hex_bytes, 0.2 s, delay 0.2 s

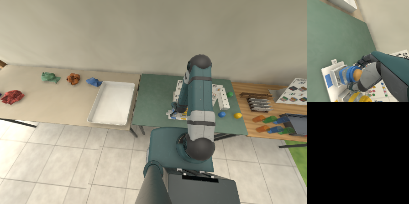R 212 908 396, 28 96 -8, -30 17 94, 53, tips 15 14 125, 24 82 126, 6 81 126. Base. Camera 1037, 0 88 47, 100 0 0

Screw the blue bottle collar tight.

7EB7F18107A6B10C6E80A80A8128007FF7F28098007EE80C800800800
